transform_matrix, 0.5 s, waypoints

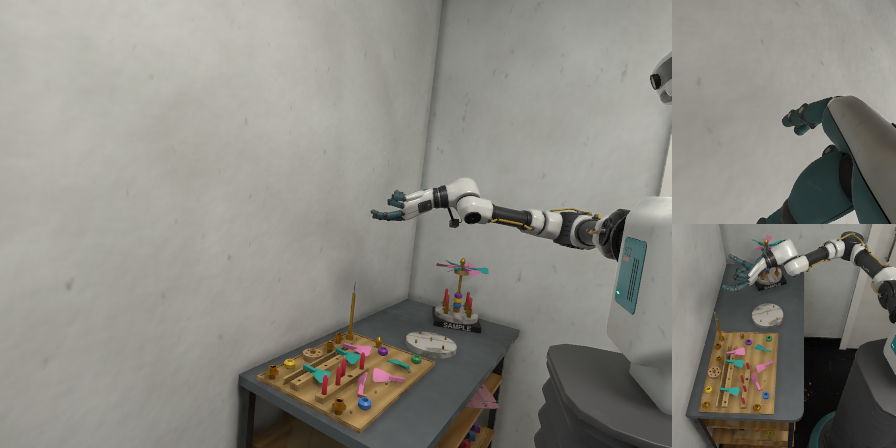R 555 -437 482, 94 -34 11, 34 76 -56, 96, tips 15 -12 123, 24 105 124, 6 106 125, -10 40 66, -22 39 59. Base. Camera 307 711 545, 33 -94 -12, -94 -34 9
matrix: -0.109 0.336 0.935 0.555 -0.560 0.756 -0.337 -0.437 -0.821 -0.561 0.106 0.482; gripper: 0.096; thumb: 0.015 -0.012 0.123; index: 0.024 0.105 0.124; middle: 0.006 0.106 0.125; ring: -0.010 0.040 0.066; little: -0.022 0.039 0.059
base: 0.000 0.000 0.000

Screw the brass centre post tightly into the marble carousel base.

matrix: -0.687 0.465 0.558 0.504 0.209 0.862 -0.461 -0.494 -0.696 -0.200 -0.690 0.319; index: 0.024 0.106 0.124; middle: 0.005 0.106 0.125; ring: -0.010 0.040 0.067; little: -0.021 0.039 0.060
